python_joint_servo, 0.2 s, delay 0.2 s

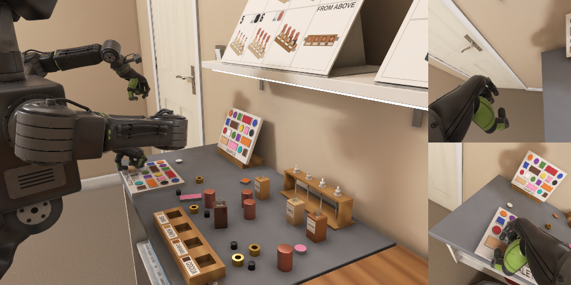R joints 76 -14 -98 99 -139 101 -52, 339 188 11, 2 21 -98, 98 -21 -3, 12, tips 18 28 107, 18 65 108, 6 45 62, -10 42 56, -22 42 51. L joints 131 70 -116 111 73 -80 65, 480 378 211, 0 0 -100, -91 -42 0, 17, tips 17 -24 106, 17 -70 107, 6 -43 74, -10 -40 66, -21 -39 60. Torso joints 314. Base. Camera -54 -845 448, 56 77 -31, 80 -60 -4
right.servo_j([1.325, -0.250, -1.702, 1.727, -2.430, 1.761, -0.908])
right.gripper.move(0.012)
right.move_thumb(0.018, 0.028, 0.107)
right.move_index(0.018, 0.065, 0.108)
right.move_middle(0.006, 0.045, 0.062)
right.move_ring(-0.010, 0.042, 0.056)
right.move_little(-0.022, 0.042, 0.051)
left.servo_j([2.283, 1.228, -2.031, 1.942, 1.278, -1.400, 1.128])
left.gripper.move(0.017)
left.move_thumb(0.017, -0.024, 0.106)
left.move_index(0.017, -0.070, 0.107)
left.move_middle(0.006, -0.043, 0.074)
left.move_ring(-0.010, -0.040, 0.066)
left.move_little(-0.021, -0.039, 0.060)
torso.move(0.314)
base.move(0.000, 0.000, 0.000)

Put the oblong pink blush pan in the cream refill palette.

right.servo_j([1.328, -0.249, -1.699, 1.732, -2.427, 1.765, -0.908])
right.gripper.move(0.015)
right.move_thumb(0.018, 0.026, 0.107)
right.move_index(0.017, 0.068, 0.108)
right.move_middle(0.006, 0.043, 0.070)
right.move_ring(-0.010, 0.040, 0.062)
right.move_little(-0.021, 0.039, 0.055)
left.gripper.move(0.018)
left.move_thumb(0.017, -0.024, 0.107)
left.move_middle(0.006, -0.044, 0.074)
